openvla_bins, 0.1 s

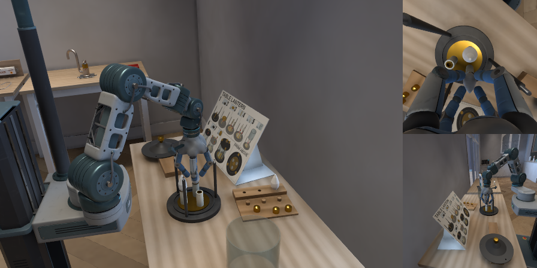R -26 144 1250, 5 90 43, -1 -43 90, 34, tips 0 -26 157, 26 0 157, 0 26 157, -25 0 157. Base. Camera 785, -5 -90 -43

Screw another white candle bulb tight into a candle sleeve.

128 128 128 125 88 109 54 128 128 128 128 128 128 128 128 128 127 128 129 128 128 128
